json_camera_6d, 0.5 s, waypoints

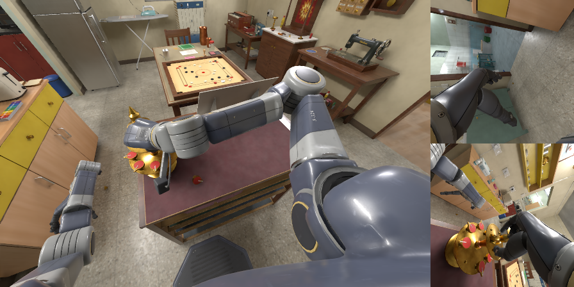R -209 6 442, -24 16 96, -95 -23 -20, 23, tips 15 21 124, 15 74 126, 6 44 74, -10 40 66, -21 39 59. L -576 329 606, 21 96 20, 94 -25 22, 96, tips 15 12 123, 21 -106 124, 4 -106 125, -13 -107 122, -28 -104 102. Base. Head -20 50. Camera 1438, 0 -64 -77
{"right": {"position": [-0.209, 0.006, 0.442], "rotation": [-0.194, 0.960, -0.204, -0.952, -0.235, -0.198], "gripper": 0.023, "thumb": [0.015, 0.021, 0.124], "index": [0.015, 0.074, 0.126], "middle": [0.006, 0.044, 0.074], "ring": [-0.010, 0.040, 0.066], "little": [-0.021, 0.039, 0.059]}, "left": {"position": [-0.576, 0.329, 0.606], "rotation": [-0.260, -0.141, 0.955, 0.942, -0.254, 0.219], "gripper": 0.096, "thumb": [0.015, 0.012, 0.123], "index": [0.021, -0.106, 0.124], "middle": [0.004, -0.106, 0.125], "ring": [-0.013, -0.107, 0.122], "little": [-0.028, -0.104, 0.102]}, "base": [0.000, 0.000, 0.000], "head": [-0.349, 0.873]}

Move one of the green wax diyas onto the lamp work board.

{"right": {"position": [-0.217, -0.002, 0.454], "rotation": [-0.087, 0.996, -0.022, -0.917, -0.089, -0.389], "gripper": 0.023, "thumb": [0.015, 0.020, 0.124], "index": [0.015, 0.074, 0.126], "middle": [0.006, 0.044, 0.074], "ring": [-0.010, 0.040, 0.065], "little": [-0.021, 0.039, 0.059]}, "left": {"position": [-0.576, 0.329, 0.606], "rotation": [-0.260, -0.141, 0.955, 0.942, -0.254, 0.219], "gripper": 0.096, "thumb": [0.015, 0.012, 0.123], "index": [0.021, -0.106, 0.124], "middle": [0.004, -0.106, 0.125], "ring": [-0.013, -0.107, 0.122], "little": [-0.028, -0.104, 0.102]}, "base": [0.000, 0.000, 0.000], "head": [-0.348, 0.873]}
